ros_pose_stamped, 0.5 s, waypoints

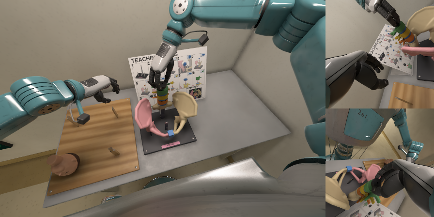R 466 -103 265, 0 -1 -100, -52 86 -1, 24, tips 15 27 124, 24 67 125, 6 66 125. L 499 100 220, 31 -11 -95, -66 69 -29, 32, tips 15 -23 125, 23 -70 126, 7 -70 125. Base. Head -15 55. Camera 143 -19 576, 55 -15 -82, -26 -97 0
right_pose: {position: {x: 0.4662, y: -0.1033, z: 0.2647}, orientation: {x: -0.269, y: 0.963, z: -0.003, w: 0.001}}
right_gripper: {position: 0.0245}
right_thumb: {thumb_x: 0.0149, thumb_y: 0.0269, thumb_z: 0.1243}
right_index: {index_x: 0.0241, index_y: 0.0669, index_z: 0.1253}
right_middle: {middle_x: 0.0058, middle_y: 0.0658, middle_z: 0.1250}
left_pose: {position: {x: 0.4995, y: 0.0997, z: 0.2195}, orientation: {x: -0.378, y: 0.911, z: -0.109, w: 0.122}}
left_gripper: {position: 0.0318}
left_thumb: {thumb_x: 0.0148, thumb_y: -0.0234, thumb_z: 0.1246}
left_index: {index_x: 0.0235, index_y: -0.0704, index_z: 0.1258}
left_middle: {middle_x: 0.0065, middle_y: -0.0700, middle_z: 0.1252}
base: {forward: 0.0000, left: 0.0000, turn_left: 0.000}
head: {pan: -0.260, tilt: 0.962}

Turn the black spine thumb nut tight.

right_pose: {position: {x: 0.4658, y: -0.1029, z: 0.2648}, orientation: {x: 0.210, y: 0.978, z: -0.001, w: 0.004}}
right_gripper: {position: 0.0095}
right_thumb: {thumb_x: 0.0165, thumb_y: 0.0399, thumb_z: 0.1206}
right_index: {index_x: 0.0230, index_y: 0.0602, index_z: 0.1236}
right_middle: {middle_x: 0.0056, middle_y: 0.0605, middle_z: 0.1232}
left_pose: {position: {x: 0.4995, y: 0.1001, z: 0.2198}, orientation: {x: -0.378, y: 0.911, z: -0.109, w: 0.122}}
left_gripper: {position: 0.0315}
left_thumb: {thumb_x: 0.0149, thumb_y: -0.0232, thumb_z: 0.1246}
left_middle: {middle_x: 0.0065, middle_y: -0.0707, middle_z: 0.1255}
base: {forward: -0.0002, left: 0.0001, turn_left: 0.000}
